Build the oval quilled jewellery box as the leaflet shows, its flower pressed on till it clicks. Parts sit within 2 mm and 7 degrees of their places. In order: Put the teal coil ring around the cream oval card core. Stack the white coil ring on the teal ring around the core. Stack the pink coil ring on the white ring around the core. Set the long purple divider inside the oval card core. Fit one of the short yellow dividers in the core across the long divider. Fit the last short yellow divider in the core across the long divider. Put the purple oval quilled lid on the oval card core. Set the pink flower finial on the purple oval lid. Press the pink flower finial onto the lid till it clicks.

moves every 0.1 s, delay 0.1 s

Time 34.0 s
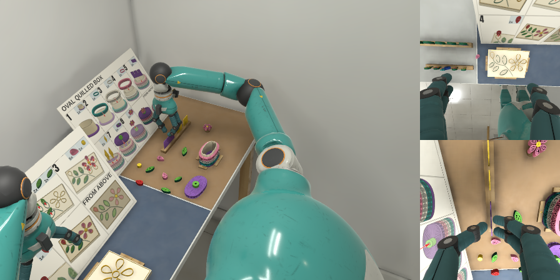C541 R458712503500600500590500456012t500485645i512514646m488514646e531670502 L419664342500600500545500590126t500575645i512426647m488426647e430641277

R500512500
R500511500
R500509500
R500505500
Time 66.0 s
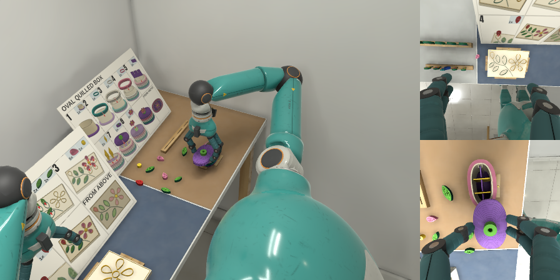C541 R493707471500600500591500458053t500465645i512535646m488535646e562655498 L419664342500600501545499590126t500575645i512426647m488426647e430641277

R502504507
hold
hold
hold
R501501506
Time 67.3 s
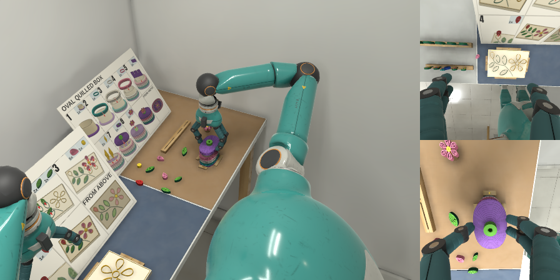C541 R496711485500600500591500459053t500465645i512535646m488535646e571650494 L419664342500600500545499590126t500575645i512426647m488426647e430641277

R500508500t500510498i500492499m500492499
R500505500t500503500i500497500m500497500
Rt500499500i500501500m500501500
Rt500498500i500502500m500502500
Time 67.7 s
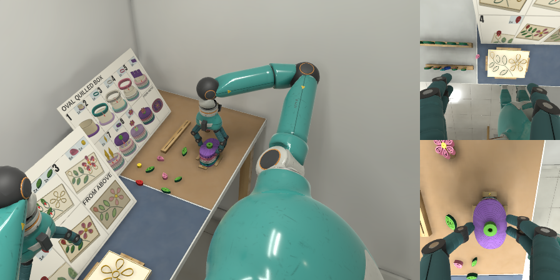C541 R496714485500600500591500459055t500464645i512535646m488536646e570650494 L419664342500600500545500590126t500575645i512426647m488426647e430641277

Rt500497500i500503500m500503500
Rt500496500i500504500m500504500
hold
hold
hold
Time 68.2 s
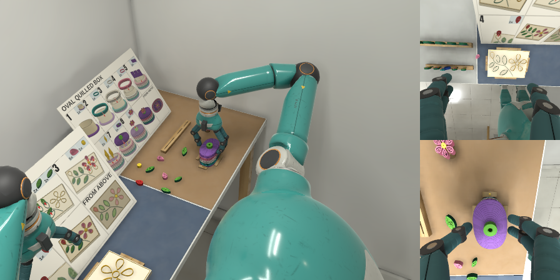C541 R496714485500600501591500459064t500459645i512540646m488540646e570650494 L419664342500600500545500590126t500575645i512426647m488426647e430641277

hold
R500493499
R500484501
R499476508
R499474517t500504500i500496500m500496500
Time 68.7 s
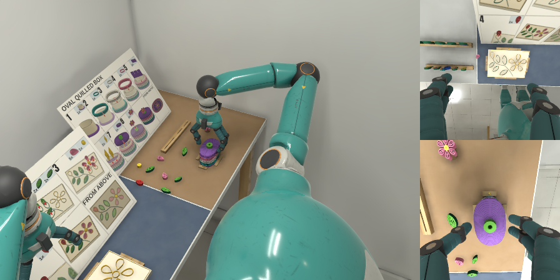C541 R496711485500600501591500459064t500459645i512540646m488540646e571650494 L419664342500600500545500590126t500575645i512426647m488426647e430641277

R499483531t500507500i500493500m500493500
R498494542500501500500t500504500i500497500m500497500
R498500548t500502500i500498500m500498500
R498501548500501500500t500505500i500495500m500495500
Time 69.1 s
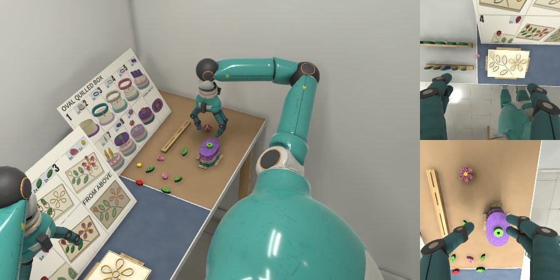C541 R495704501500600500591500458055t500464645i512535646m488536646e569651494 L419664342500600501545499590126t500575645i512426647m488426647e430641277

R498503547500501500500
R497506543500502500500t500505500i500495500m500495500
R498514532t500503500
R499521521t500508498i500494499m500494499
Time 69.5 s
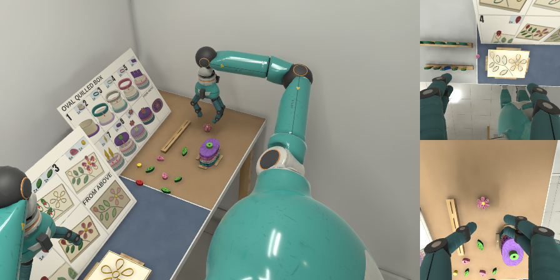C541 R494706520500600499590500456045t500469645i512531647m488531647e564655497 L419664342500600501545500590126t500575645i512426647m488426647e430641277

R500520510t500502500i500498500m500498500
R500516503t500499500
R499509501501500500500i500502501
Ri500501500m500501500
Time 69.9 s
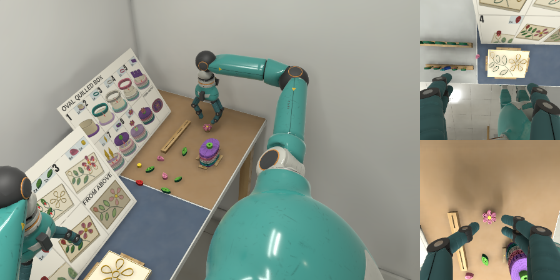C541 R494713524500600500590500456040t500472645i512528646m488528646e564656498 L419664342500600500545500590126t500575645i512426647m488426647e430641277

hold
hold
R500506499
R499512500
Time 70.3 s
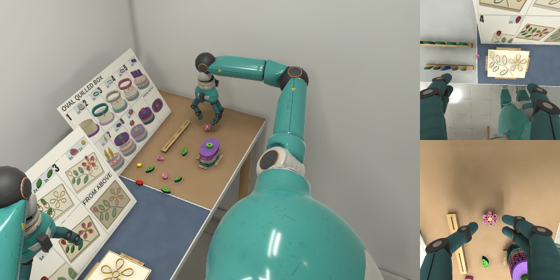C541 R494715524500600500590500456041t500471645i512529646m488529646e564657498 L419664342500600500545500590126t500575645i512426647m488426647e430641277

R499515500
R499516500
R500514500
R500511500
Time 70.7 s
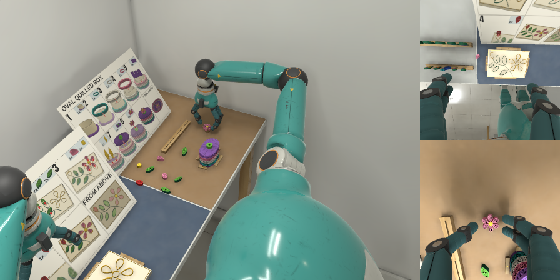C541 R493721524500600500590500456041t500471645i512529646m488529646e564657498 L419664342500600500545500590126t500575645i512426647m488426647e430641277

R500507500
hold
hold
Rt500503500i500496500m500496500
Rt500511500i500488500m500488500
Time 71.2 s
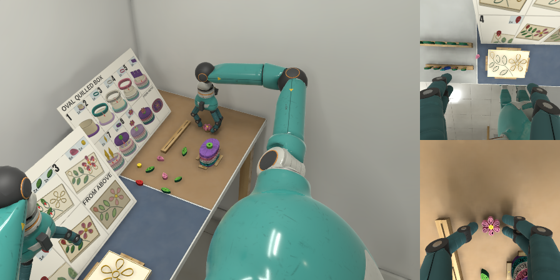C541 R493723524500600500590500456041t500471645i512529646m488529646e563658498 L419664342500600500545500590126t500575645i512426647m488426647e430641277

hold
Rt500502500i500499500m500499500
Rt500502499i500499499m500498499
Rt500507497i500495498m500495498
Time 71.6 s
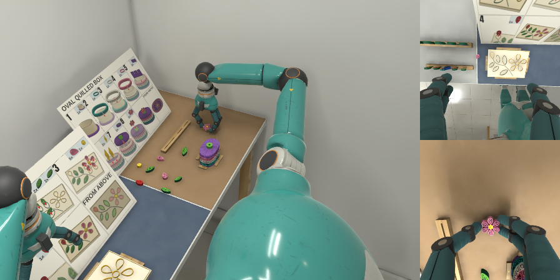C541 R493723524500600500590500456028t500477645i512522647m488522647e563658498 L419664342500600500545500590126t500575645i512426647m488426647e430641277

Rt500510497i500492498m500492498
Ri500493498m500493498
Rt500510497i500492498m500492498
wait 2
R500492500
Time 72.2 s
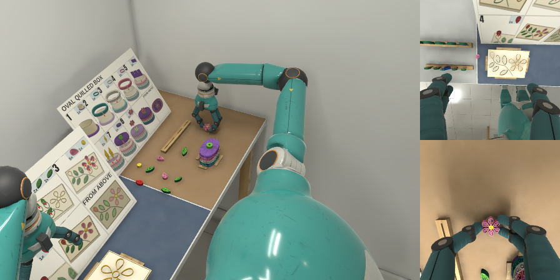C541 R493723524500600500590500456025t500479645i512521646m488521646e563658498 L419664342500600500545500590126t500575645i512426647m488426647e430641277

R500482500
R500469499
R501460495
R501462481
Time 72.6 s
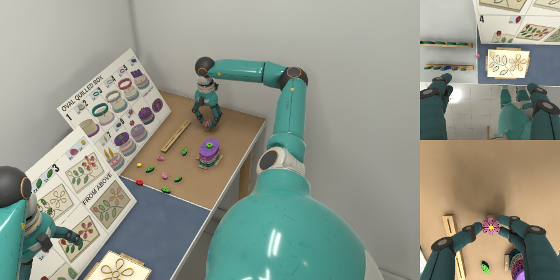C541 R493715524500600500590500456025t500479645i512521646m488521646e564657498 L419664342500600500545500590126t500575645i512426647m488426647e430641277

R502470467
R503484457500499500500
R503494451499498500500
R503499449499498499500
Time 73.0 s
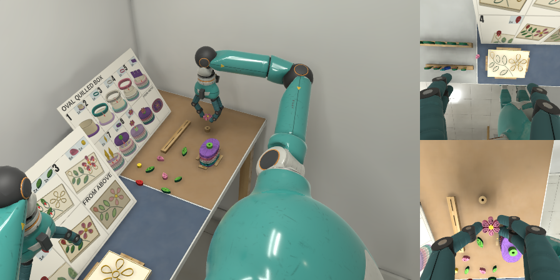C541 R494703511500600501590501457025t500479645i512520646m488521646e567652495 L419664342500600500545500590126t500575645i512426647m488426647e430641277

R502501451e505497498
R502503458499499500500e503500500
R501504467
R501508481499499500500
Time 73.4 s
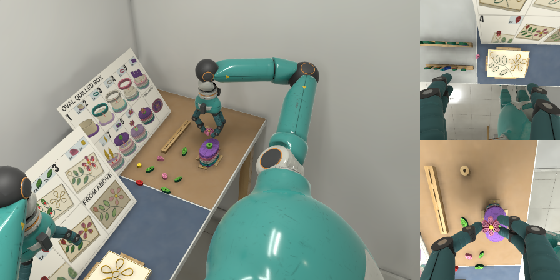C541 R496703491500600501591500459025t500479645i512520646m488521646e570650494 L419664342500600500545500590126t500575645i512426647m488426647e430641277

R500510491
R500507497
hold
hold
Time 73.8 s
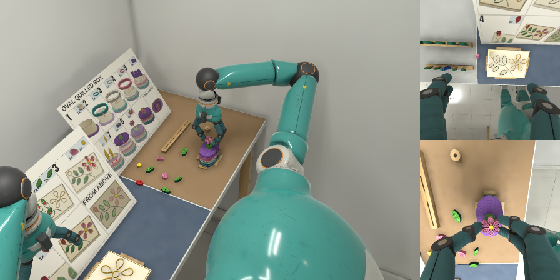C541 R496706485500600500591500460025t500479645i512521646m488521646e570650494 L419664342500600500545500590126t500575645i512426647m488426647e430641277

hold
R500501501
R499503502499499499500
R499505502
R499506501499499500500
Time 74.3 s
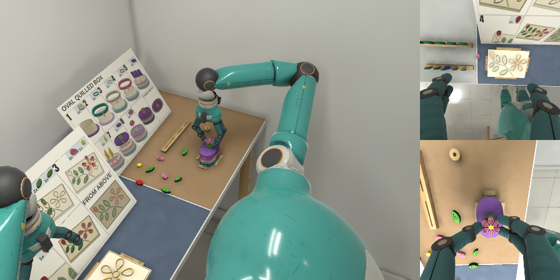C541 R496707485501600499592499460025t500479645i512521646m488521646e570651494 L419664342500600500545500590126t500575645i512426647m488426647e430641277

R499506500
R500506500
R500505500t500507498i500495498m500494498
Rt500502500i500498500m500498500
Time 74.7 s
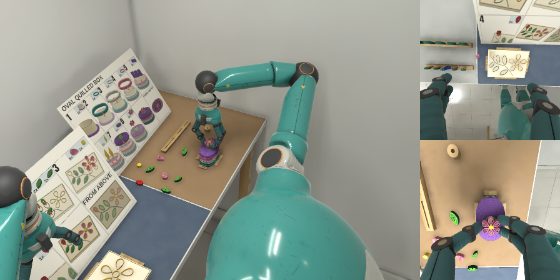C541 R496710486501600498592499461025t500479645i512521646m488521646e570651494 L419664342500600500545500590126t500575645i512426647m488426647e430641277

R500501500t500499500i500501500m500501500
Rt500498500i500502500m500502500
hold
hold
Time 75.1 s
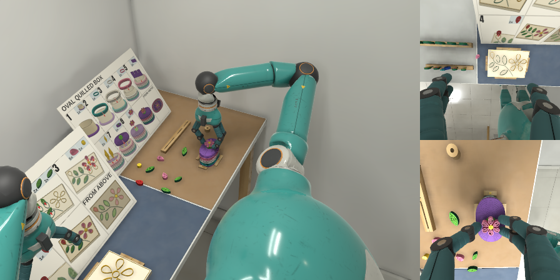C541 R496710486501600498592499461030t500476645i512523646m488523647e570651494 L419664342500600500545500590126t500575645i512426647m488426647e430641277

hold
hold
Ri500501500m500501500
hold
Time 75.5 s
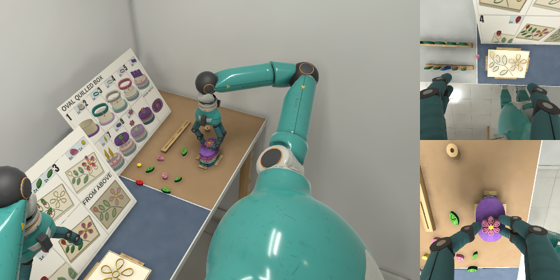C541 R496710486501600498592499461030t500476645i512523646m488523647e570651494 L419664342500600500545500590126t500575645i512426647m488426647e430641277

Rt500499500
R500497500
R500495500
R500494500
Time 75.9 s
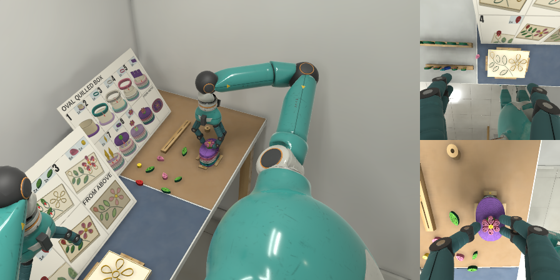C541 R496709486501600498592499461032t500475645i512524646m488524647e570651494 L419664342500600500545500590126t500575645i512426647m488426647e430641277

R500494500t500504500i500495500m500495500
R500494500501501500500
R500494500t500504500m500495500
R500495500501502500500t500504500i500495500m500495500
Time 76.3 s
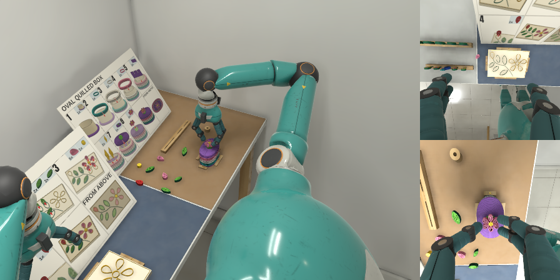C541 R496706486501600499592499460024t500479645i512519646m488520647e570651494 L419664342500600500545500590126t500575645i512426647m488426647e430641277

R500496500t500504500m500495500
Rt500499500i500499500m500499500
Rt500503499i500497499m500497499
Rt500504500i500496500m500496500
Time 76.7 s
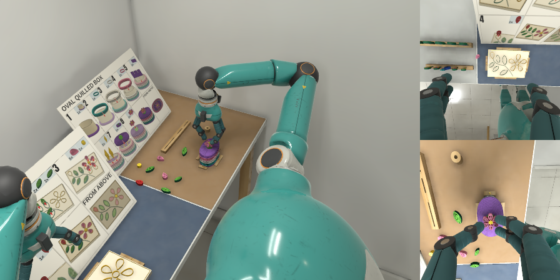C541 R496705486501600500591499459019t500481645i512516646m488516647e570650494 L419664342500600500545500590126t500575645i512426647m488426647e430641277

Rm500495500
Rt500503501i500496501
Rt500504500i500496500m500495500
Rt500504500i500495500m500495500
